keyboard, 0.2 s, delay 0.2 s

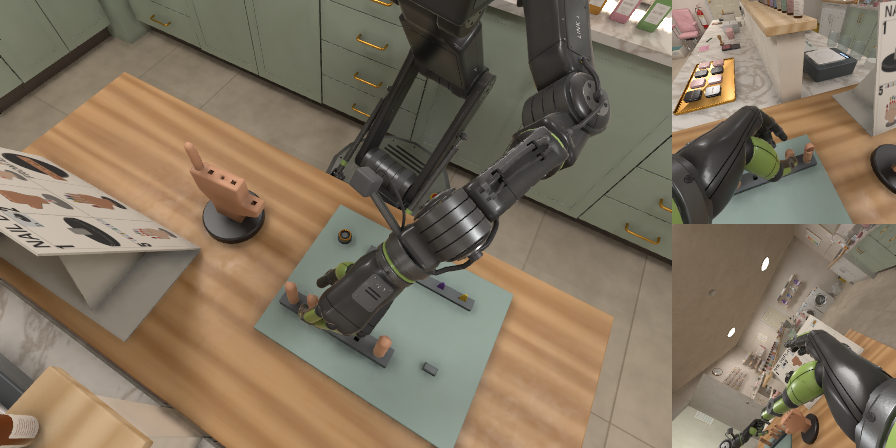R -348 302 730, 45 -17 -88, -89 -5 -45, 96, tips 15 -12 123, 21 106 124, 4 106 125, -13 107 122, -28 104 102. L -22 522 173, -45 85 28, 52 -1 85, 16, tips 15 -25 124, 15 -69 125, 7 -43 74, -10 -40 66, -21 -39 60. Base. Camera 643, 1 87 48, 100 -1 0

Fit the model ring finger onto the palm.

L> a1 w1
